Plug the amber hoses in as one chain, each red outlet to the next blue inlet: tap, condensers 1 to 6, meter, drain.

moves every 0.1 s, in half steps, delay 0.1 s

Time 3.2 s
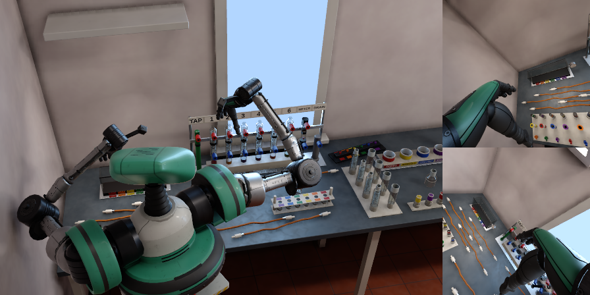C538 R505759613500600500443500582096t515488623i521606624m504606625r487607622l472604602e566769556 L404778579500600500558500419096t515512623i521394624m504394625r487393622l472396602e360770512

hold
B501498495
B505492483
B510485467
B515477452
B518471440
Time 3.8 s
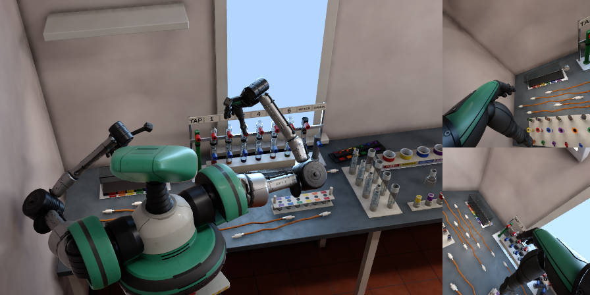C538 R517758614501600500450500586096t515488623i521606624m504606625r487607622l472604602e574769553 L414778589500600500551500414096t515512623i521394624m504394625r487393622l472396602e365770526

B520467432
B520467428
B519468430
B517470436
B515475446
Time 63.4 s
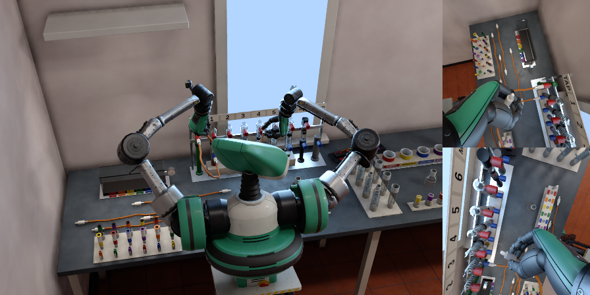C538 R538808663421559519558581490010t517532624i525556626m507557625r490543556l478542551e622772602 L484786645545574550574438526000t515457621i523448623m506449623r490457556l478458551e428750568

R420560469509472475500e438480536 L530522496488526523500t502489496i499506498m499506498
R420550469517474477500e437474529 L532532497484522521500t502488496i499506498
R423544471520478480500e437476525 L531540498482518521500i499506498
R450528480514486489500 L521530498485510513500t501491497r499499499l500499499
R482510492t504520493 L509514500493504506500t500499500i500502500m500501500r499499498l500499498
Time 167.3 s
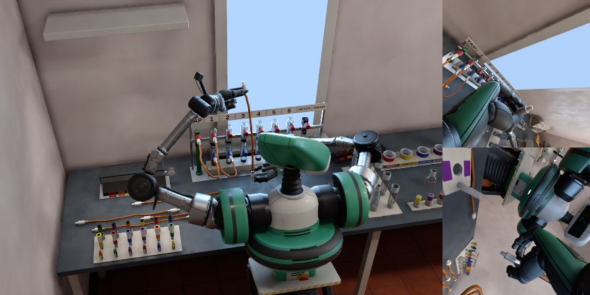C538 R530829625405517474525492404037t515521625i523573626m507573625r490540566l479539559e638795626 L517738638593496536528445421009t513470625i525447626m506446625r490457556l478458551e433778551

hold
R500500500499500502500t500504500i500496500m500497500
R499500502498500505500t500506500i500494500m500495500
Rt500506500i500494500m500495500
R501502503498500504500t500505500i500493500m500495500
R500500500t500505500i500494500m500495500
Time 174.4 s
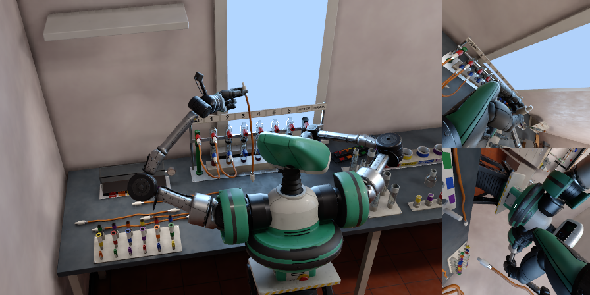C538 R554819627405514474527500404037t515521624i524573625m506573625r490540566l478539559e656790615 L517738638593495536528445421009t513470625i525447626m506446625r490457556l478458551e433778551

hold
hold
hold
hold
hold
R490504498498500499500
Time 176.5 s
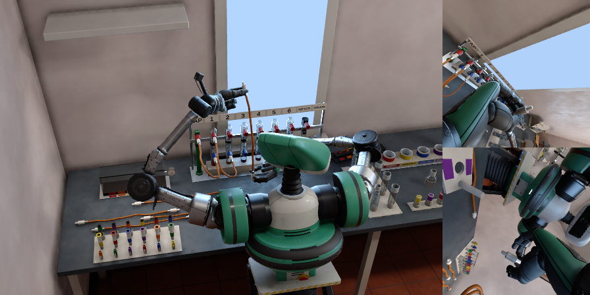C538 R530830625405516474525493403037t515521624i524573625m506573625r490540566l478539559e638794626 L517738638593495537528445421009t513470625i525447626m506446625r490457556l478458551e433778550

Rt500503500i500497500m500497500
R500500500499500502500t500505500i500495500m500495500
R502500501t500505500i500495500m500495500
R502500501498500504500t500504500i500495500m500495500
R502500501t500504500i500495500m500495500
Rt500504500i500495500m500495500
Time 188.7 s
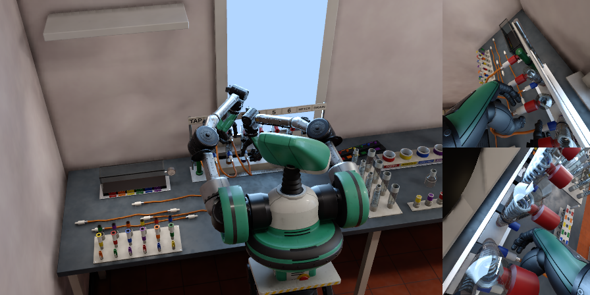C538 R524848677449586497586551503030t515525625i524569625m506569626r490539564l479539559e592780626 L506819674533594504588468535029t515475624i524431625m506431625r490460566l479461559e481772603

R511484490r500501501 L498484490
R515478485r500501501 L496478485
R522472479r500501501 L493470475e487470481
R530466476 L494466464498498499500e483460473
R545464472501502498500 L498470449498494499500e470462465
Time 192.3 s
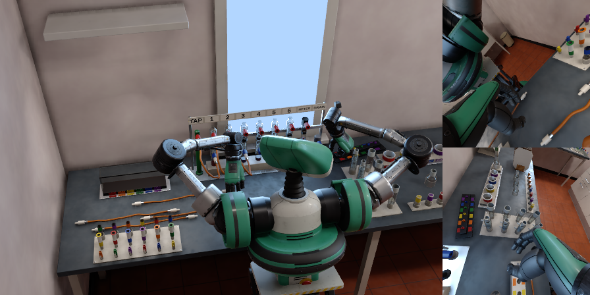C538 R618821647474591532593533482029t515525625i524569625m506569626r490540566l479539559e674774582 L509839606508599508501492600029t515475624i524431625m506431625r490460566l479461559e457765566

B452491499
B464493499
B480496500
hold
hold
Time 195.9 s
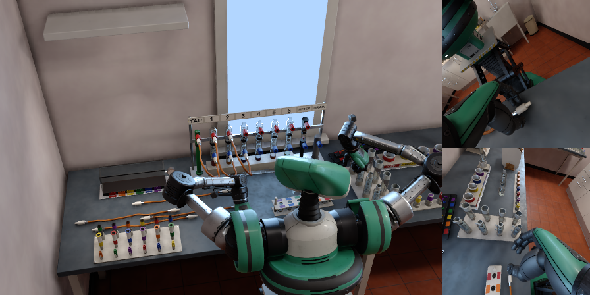C538 R625821628474591533593533482029t515525625i524569625m506569626r490540566l479539559e680774566 L517876587500600500467500595029t515475624i524431625m506431625r490460566l479461559e462789561

hold
hold
Rt500496500i500504500m500504500 Lt499496500i500505500m500504500
hold
Li500505500m500504500
Lt499495500i500505500m500504500
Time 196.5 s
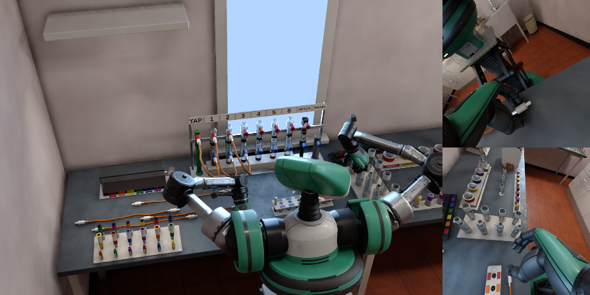C538 R625821628474591533593533482036t515521625i524572625m506572626r490540566l479539559e680774566 L517876588500600500467500595024t516474624i524435625m506434625r490460566l479461559e462789561

Li500505500m500504500
Lt499495500i500506500m500504500
Lt499494500i500506500m500504501
Lt499493499i500506499m500504500
Lt499492499i500506500m500505500
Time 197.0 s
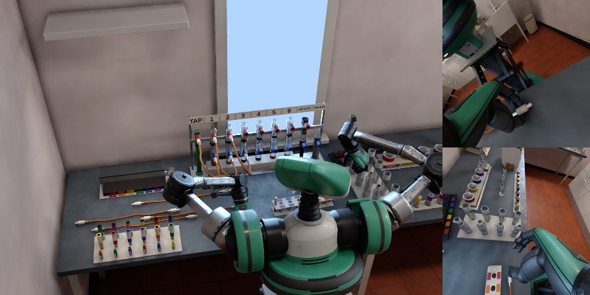C538 R625821628474591533593533482037t514521625i524573625m506572626r490540566l479539559e680774566 L517876588500600501467499594016t516472625i524443626m506441626r490460566l479461559e462789561

Lt499496499i500501500m500506500
Lm500505500
Lt500495499i499502499m500501500
Lt500487497i498508498m500503498r500500499
Lt501479494i498511496m500506496r500500497l500500497
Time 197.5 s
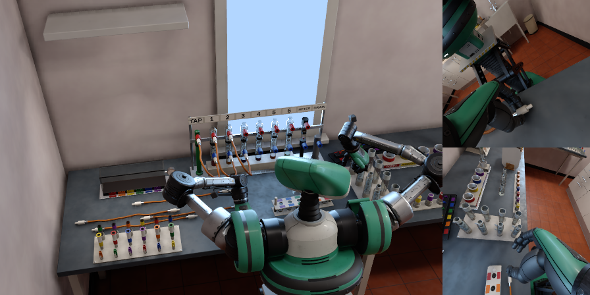C538 R625821628474591533593533482037t514521625i524573625m506572626r490540566l479539559e680774566 L517876588500600500467499595012t515472625i524445626m506445626r490460566l479461559e462789561

Lt502473491i497513495m499509495
Lt502474491r500500497l501500497
Lr500500497l501499498
Lr500500497l501499498
L501502498r500500497l500500498
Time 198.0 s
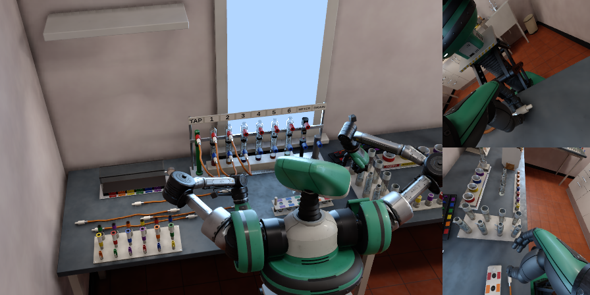C538 R625821628474591533593533482037t514521625i524573625m506572626r490540566l479539559e680774566 L517876588500600500467499594009t515470625i523446626m505446625r490460561l479460555e462789561

L501500498500502500500r500500497l500500498
L501494498503504499500
L502484496506506501500r500499498l500499498
L503474499508506501500
L504468500509508500500
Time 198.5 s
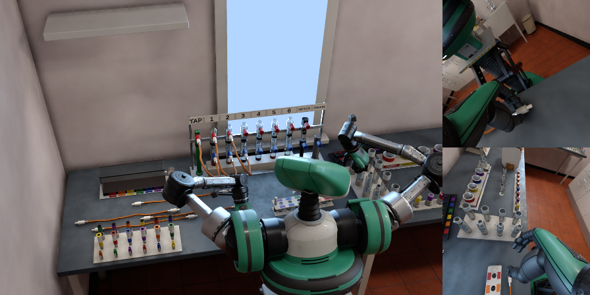C538 R625821628474591533593533482037t514521625i524573625m506572626r490540566l479539559e680774566 L517874587500600503470497595009t515470625i523445626m505446625r491459557l479459552e461787560

L506464501511512500500i498513495r499499499l500499499
L506458501514514502500
L508452501517514501500
L512446503518516499500i496513495m500510495r500498499e498466486
L514440504520520500500e499460482
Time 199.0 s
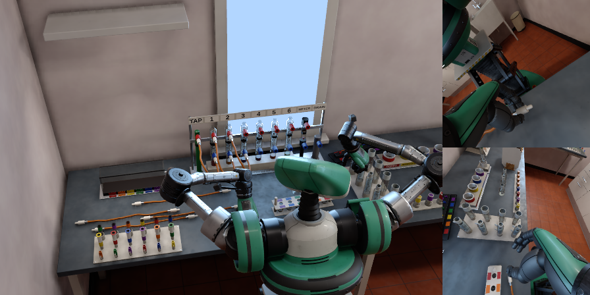C538 R625821628474591533593533482037t514521625i524573625m506572626r490540566l479539559e680774566 L519863588500599516481484597009t514470625i525446626m506446625r490458556l478458551e459780556

L516436503523522502500
L516432503525522502500
L516424507525524502500
L519424506527526503500
L521426507528526501500
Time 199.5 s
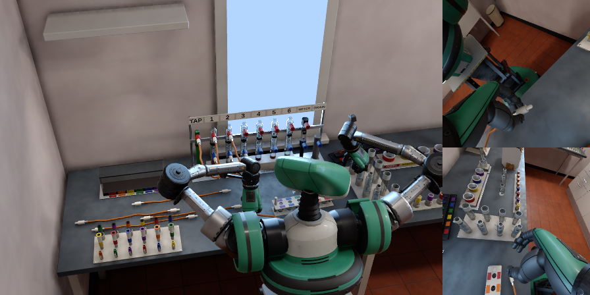C538 R625821628474591533593533482037t514521625i524573625m506572626r490540566l479539559e680774566 L523845590504593537501463593009t514470625i524446626m506446625r490457556l478458551e459771551

L520426509528526501500
L519426511528526501500e503466477
L521428512530528502500e506464476
L521430512530528502500
R499502497499502502500 L519434511528526501500
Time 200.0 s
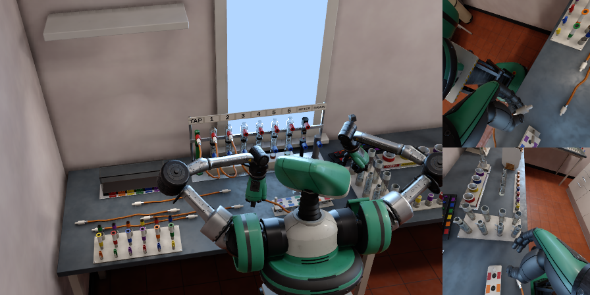C538 R625821628474591533593533482037t514521625i524573625m506572626r490540566l479539559e680774566 L529825593514580558523440577009t514470625i524446626m506446625r490457556l478458551e460762545

R493500497496502505500 L516436514528526501500
R485500494491506509500 L511438514530526502500
R477502488487510514500 L510442513530526502500
R470504484483514519500 L508444512529526500500
R464504482481516524500 L505446513529526500500t506475492m499512494
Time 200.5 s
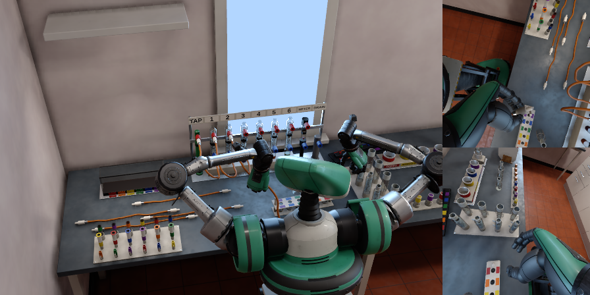C538 R621821626469591528589539474037t515521625i524573625m506572626r490540566l479539559e679774568 L533808597529563572540424551009t512470624i524447626m506445626r490457556l478458551e458760539

R462504481478518525500 L502448514528528501500e483502469
R461506479477518527500 L502452514530528502500e482510472
R461506479477518527500 L501456513530526502500e478524481
R461506479478518525500 L498460514528526501500e474534484
R462506481478516525500 L495462517528526501500t507475491m499513493
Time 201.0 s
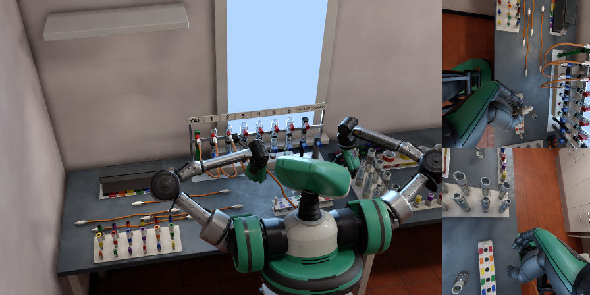C538 R611822620451586517572550452037t515521625i524573625m506572626r490540566l479539559e678774570 L535794600547544577550415518009t513470625i524447626m507445626r490457556l478458551e453765533

R465506480477516527500 L492466518528526501500
R465506480477518527500 L493470516530526502500
R466506478477518527500 L493474516530528502500
R467506481477518527500e508514497 L490474517528526501500
R467508481477518527500e509514495 L488472521529526500500
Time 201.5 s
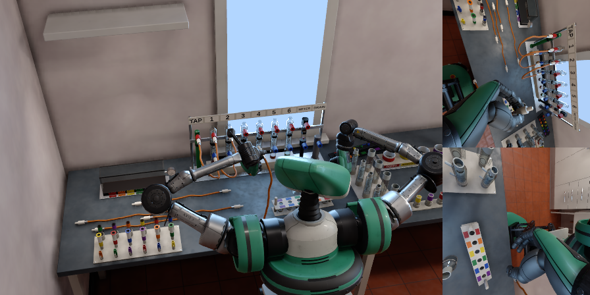C538 R600824615434575510550553431037t515521625i524573625m506572626r490540566l479539559e679778570 L533785605565525572551416483009t514470625i524447626m509445626r490457556l478458551e446774526

R467508481477518527500e509514495 L490468522529526500500
R468508479477518527500e511522494 L488464521526526501500
R468506479477518527500 L488458523525524502500
R468508479478518525500 L489454526525524502500
R467506481478518525500 L489450526526522501500
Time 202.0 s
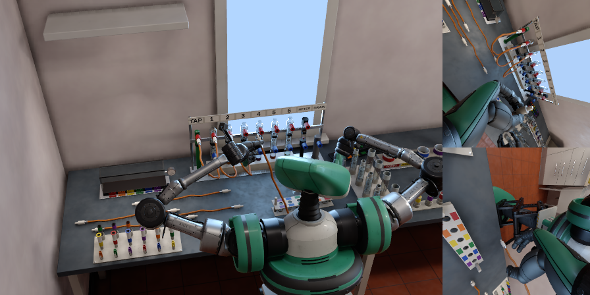C538 R591825610419558508525546415037t515521625i524573625m506572626r490540566l479539559e682784569 L531775611580509560545425452009t514470625i524446626m509445626r490457556l478458551e443781520

R465508480477518527500 L488452523524520500500t507475491i497512495
R466508478477518527500 L488452521520518500500
R467508477477518527500 L489452519517518501500
R466508478479518528500 L492454518517516501500
R462508477477518527500 L492454518515514500500
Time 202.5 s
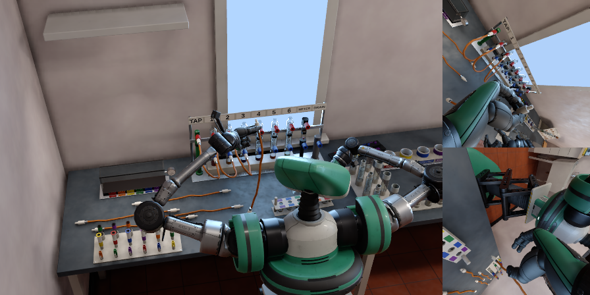C538 R581826604409540512500530405037t515521625i524573625m506572626r490540566l479539559e684790566 L528762616589500546535436432009t515470625i525446626m508445625r490457556l478458551e443782521

R457508474477518527500 L493454516511510500500e503488508
R452508470477518527500 L494458513509508500500
R448508468480516526500 L494462508509508500500
R447508468481514522500 L494468508506506501500
R455508474486512518500 L497476507504504500500
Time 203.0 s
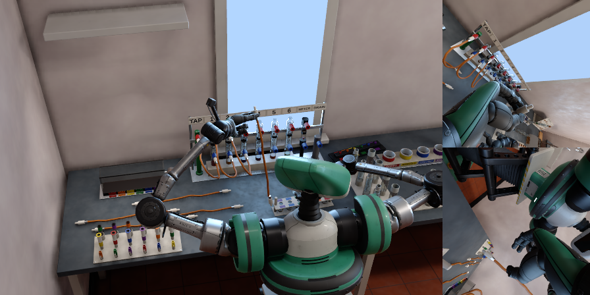C538 R569828598405521521480508402037t515521625i524573625m506572626r490540566l479539559e685795567 L527751619593496537529444423009t516470625i525446626m508446625r490457556l478458551e444780524

R469506480490508513500e493504510 L498484504
R481502487494504508500 L499490502503500499500
R492498494498502504500
R499500497
hold
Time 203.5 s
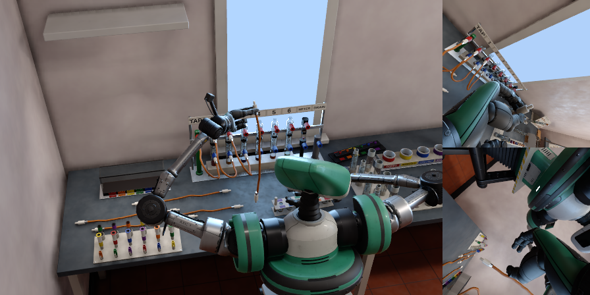C538 R563829595404515525474500403037t515521625i524573625m506572626r490540566l479539559e684796568 L526748620593495536528445421009t516470625i525446626m508446625r490457556l478458551e444779524

hold
hold
Lm497513493
hold
hold
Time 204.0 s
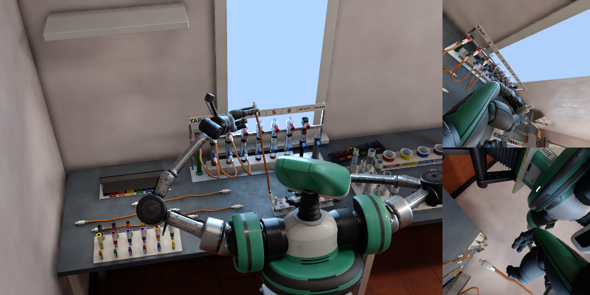C538 R563829595404515525475500403037t515521625i524573625m506572626r490540566l479539559e684796568 L526748620593495536528445421009t516470625i525446626m508446625r490457556l478458551e444780524

hold
hold
hold
hold
hold
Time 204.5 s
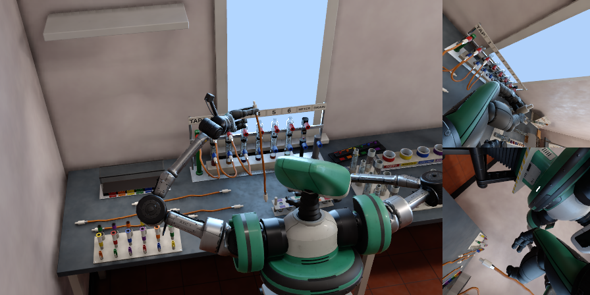C538 R563829595404515525475500403037t515521625i524573625m506572626r490540566l479539559e684796568 L526748620593495536528445421009t516470625i525446626m508446625r490457556l478458551e444780524

hold
hold
hold
hold
hold
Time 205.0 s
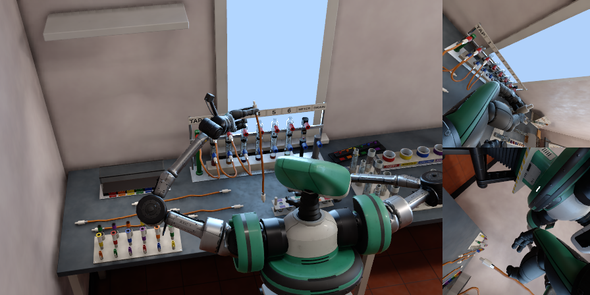C538 R563829595404515525475500403037t515521625i524573625m506572626r490540566l479539559e684796568 L526748620593495536528445421009t516470625i525446626m508446625r490457556l478458551e444780524

Lt504475491i497512496
hold
hold
hold
hold
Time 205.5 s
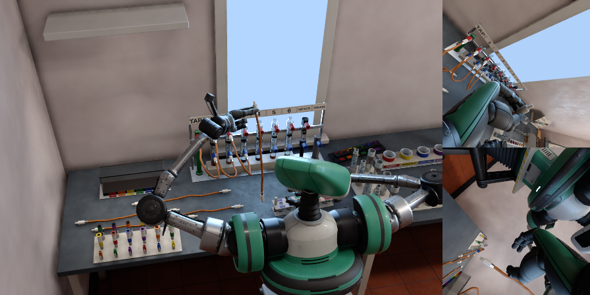C538 R563829595404515525475500403037t515521625i524573625m506572626r490540566l479539559e684796568 L526748620593495536528445421009t516470625i525446627m508446625r490457556l478458551e444780524

hold
hold
hold
hold
hold
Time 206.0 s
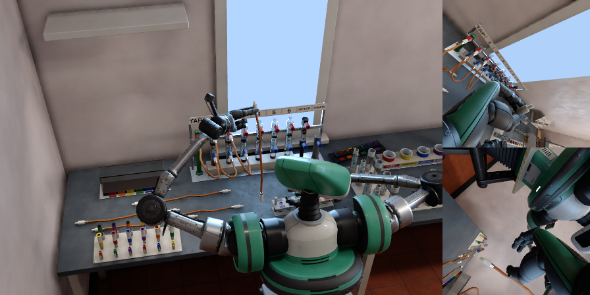C538 R563829595404515525475500403037t515521625i524573625m506572626r490540566l479539559e684796568 L526748620593495536528445421009t516470625i525446627m508446625r490457556l478458551e444780524

R489504504498500499500
R474510508
R456518516497500497500
R442524523493500495500
R435528524492502494500
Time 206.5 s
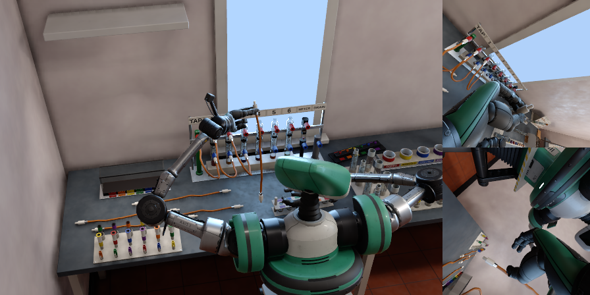C538 R556832597405517525475498403037t515521625i524573625m506572626r490540566l479539559e677795577 L526748620593495536528445421009t516470625i525446627m508446625r490457556l478458551e444779524

R436528522493502495500
R446522518
R457514514499500497500 L501498498500502500500
R466508509
R472506505
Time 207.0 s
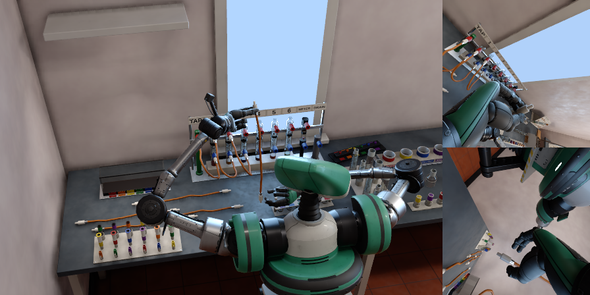C538 R542838602405521524474495403037t515521625i524573625m506572626r490540566l479539559e665797588 L526748620593495536527445421009t516470625i525446627m508446625r490457556l478458551e444780524

R481504505
R488502503
hold
R498500499
hold
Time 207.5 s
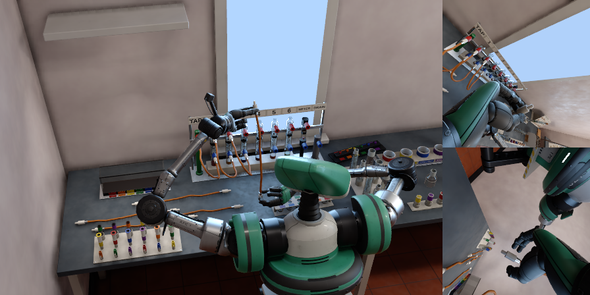C538 R538838603405521524474495404037t515521625i524573625m506572626r490540566l479539559e663798590 L526748620593495536527445421009t516470625i525446627m508446625r490457556l478458551e444780524

hold
R498500499498502504500t500507500i500495500m500494500
R496500498499502506500
R496500498499500506500t500507500i500495500m500494500e497508501 L500500500
R498500499500500504500t500506500i500495500m500494500e497502501
Rt500505500i500495500m500494500
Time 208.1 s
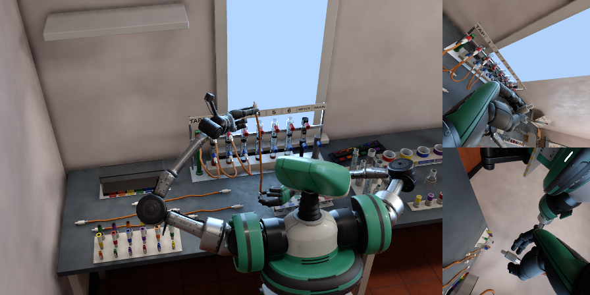C538 R537838603405517525474494404022t515529625i524566625m506565626r490540566l479539559e662800590 L526748620593495536527445421009t516470625i525446627m508446625r490457556l478458551e444779524

Rt500505500i500495500m500494500
Rt500506500i500495500m500494500
Rt500506500i500495500m500494500
Rt500500499i500495500m500499499
Rt500505499i500499500m500497499
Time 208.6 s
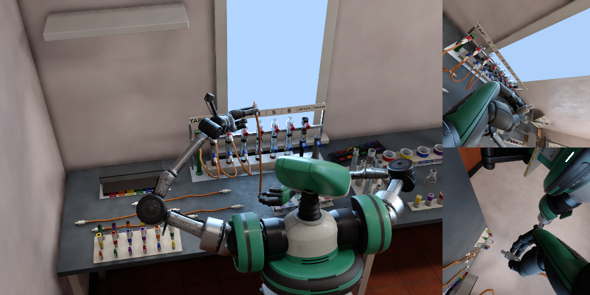C538 R537839603405517525474494404012t515532626i524559626m506559627r490540566l479539559e662800590 L526748620593495536527445421009t516470625i525446627m508446625r490457556l478458551e444779524

Rt501513496i499497499m500493497r500500499l500500499
Rt502522493i498494497m500490496r500500497l500500497
Rt503525491i498490496m499487494
Rt501515496i499494498m499492497r500500499l501500499
Rt500501499i500499500m500499499r500500502l500500502
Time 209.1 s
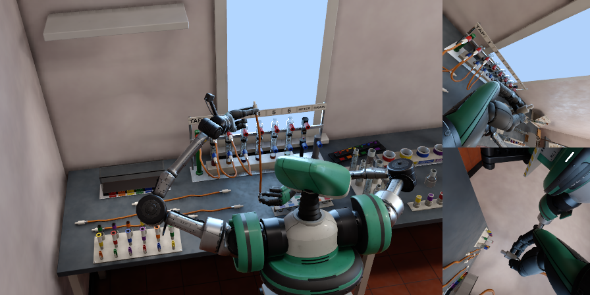C538 R537839603405517525474494404009t515535625i524559625m506559626r490540563l479539557e662800590 L526748620593495536527445421009t516470625i525446627m508446625r490457556l478458551e444779524

Rt500498500i500501500m500501500l500500502
Rt500497500i500502500m500502500
Rt500498500i500503500m500502500
Rt500497500i500503500m500503500
Rt500494500i500506500m500507500
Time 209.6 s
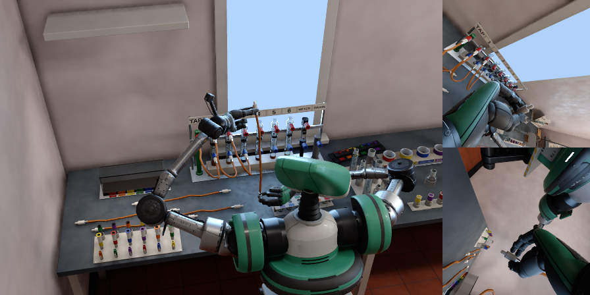C538 R537839603405517525474494404016t515531625i524563626m506562626r490540565l479539559e662800590 L526748620593495536527445421009t516470625i525446627m508446625r490457556l478458551e444779524

Rt500490499i500511500m500511499r500500501
Rt500491499i500509500l500500501
Ri500505500
Rt500498500
hold
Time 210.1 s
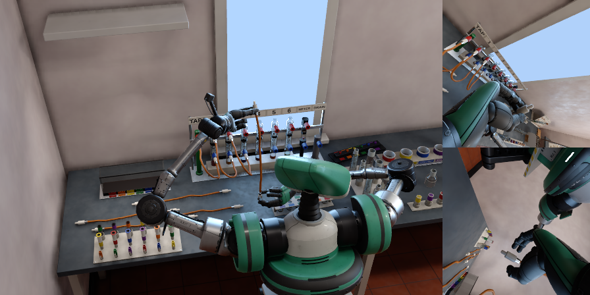C538 R537839603405517525474494404037t515521624i524573626m506573625r490540566l478539560e662800590 L526748620593495536527445421009t516470625i525446627m508446625r490457556l478458551e444779524

Lt503475491i496511495m497512493
hold
hold
hold
Lm498511494
hold
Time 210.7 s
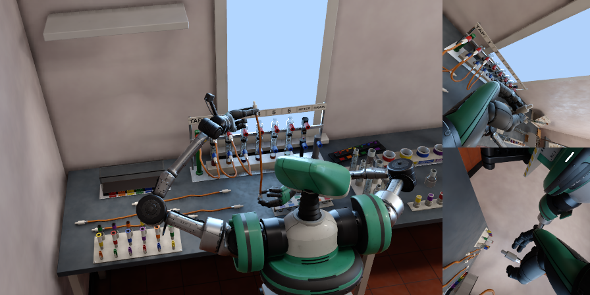C538 R537839603405517525474494404037t515521624i524573626m506573625r490540566l478539560e662800590 L526748620593495536527445421009t516470625i524445626m507446625r490457556l478458551e444779524

hold
hold
Lm499510495
R498500499499500502500t500505500i500494500m500495500
hold
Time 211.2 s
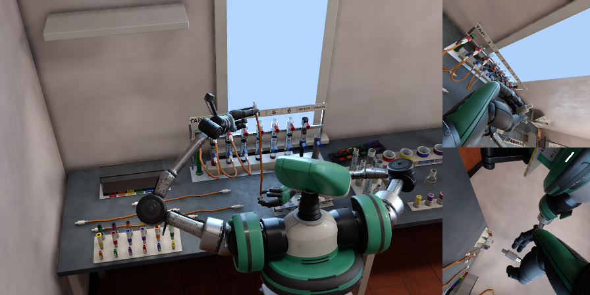C538 R537839603405517525474493404035t515522624i524572626m506572626r490540566l478539560e662800590 L526748620593495536527445421009t515469625i524445626m505446625r490457556l478458551e444779524

R499500497501500503500t500505500i500494500m500495500
R499500497t500504500i500494500m500495500
Rt500504500i500494500m500495500
Rt500504500i500494500m500494500
Rt500504500i500494500m500494500
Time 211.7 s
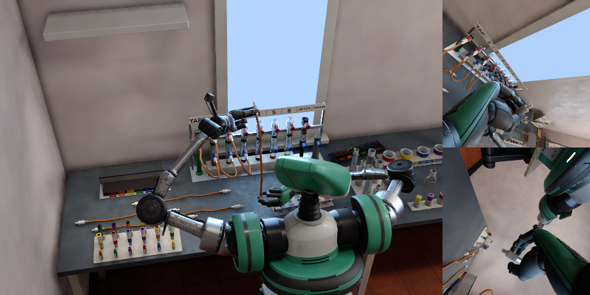C538 R537839603404516525474494404018t515529624i524561626m506563626r490540566l478539560e662801590 L526748620593495536527445421009t515469625i524445626m505446625r490457556l478458551e444779524

Rt500504500i500494500m500494500 Lt503475491i497512495
Rt500505500i500493500m500494500
Rt500499500i500499500m500494500
Rt501505498i499496498m500498498
Rt501515496i498493497m500496497r500500498l501500498
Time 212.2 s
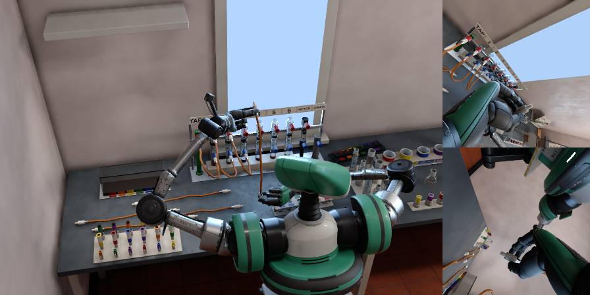C538 R537839603404516525474494404012t515529625i524557626m506556626r490540566l478539560e662801590 L526748620593495536527445421009t515469625i524445626m505446625r490457556l478458551e444779524

Rt502523492i498490496m499493495r500500497
Rt502524492i498489496m499491496r500500497l501500497
Ri497488495m499490495r500500497
Rt502516495i498491497m500493497
Rt501504499i499497499m500498499r500500501l500500501
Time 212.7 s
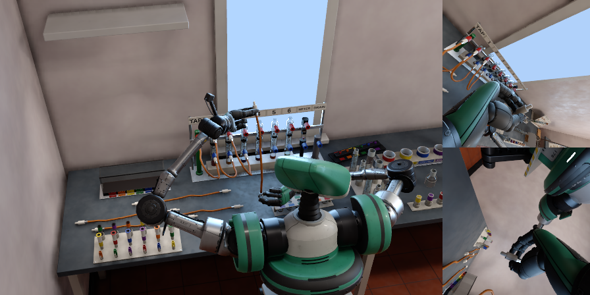C538 R537839603404516525474494404010t514532624i524557626m506556625r490540562l479539556e662801590 L526748620593495536527445421009t515469625i524445626m505446625r490457556l478458551e444779524

Rt500499500i500501500m500501500
Rt500499500i500501500m500502500
Rt500499500i500502500m500502500 Lt503476491m500510495
Rt500498500i500502500m500503500
Rt500494500i500508500m500508500r500500501l500500501
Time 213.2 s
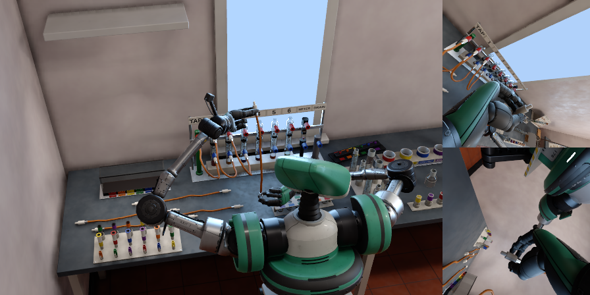C538 R537839603404516525474494404015t514529625i524559626m506559625r490540564l479539558e662801590 L526748620593495536527445421009t514469625i524445626m505446625r490457556l478458551e444779524

Rt501489500i500513499m500513500r500500502
R500500500t501492500i500512499l500500501
Rt500497500l500500501
hold
Rm501501500
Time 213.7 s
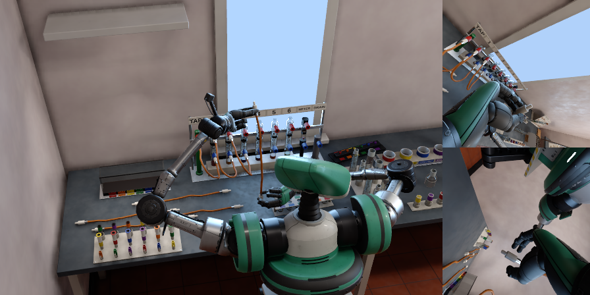C538 R537839603404516525474494404037t515521625i524573625m506573625r490540566l479539559e662801590 L526748620593495536527445421009t514469625i524445626m505445625r490457556l478458551e444779524

Ri499500500r500500501
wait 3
R503500499t500504500i500498500m500497500
R504502500t500506500i500496500m500495500
R506502501498500499500m500495500 Lt502476492i497513496
Rt500505500i500496500m500495500
Rt500505500i500496500m500495500
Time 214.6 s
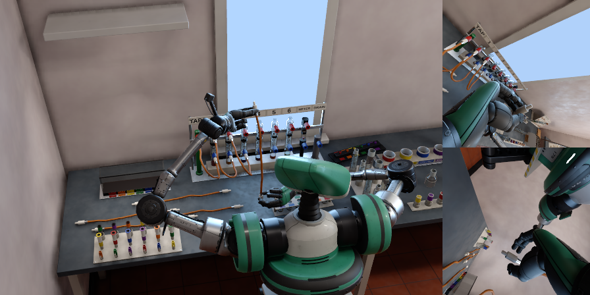C538 R538839603404516525474493404027t515526625i523570625m507568625r490540566l479539559e663801590 L526748620593495536527445421009t514469625i524445627m505445626r490457556l478458551e444779524

Rt500505500i500496500m500495500
Rt500505500i500496500m500495500
Rt500505500i500496500m500495500
Rt500505500i500496500m500495500
Rt500505500i500496501m500494500
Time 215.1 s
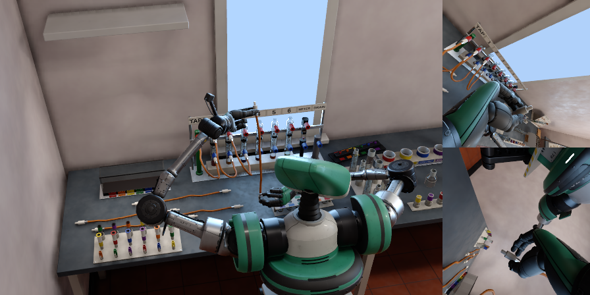C538 R538839603405516525474493404013t515533625i523563625m507560626r490540566l479539559e663801590 L526748620593495536527445421009t513470625i524446627m505445626r490457556l478458551e444779524

Rt500500499i500496500m500500499
Rt500500499i500495500
Ri500494500
Rt501507498i500498499m499496499r500500499
Rt502516496i499496498m499492498r500500498l500500498
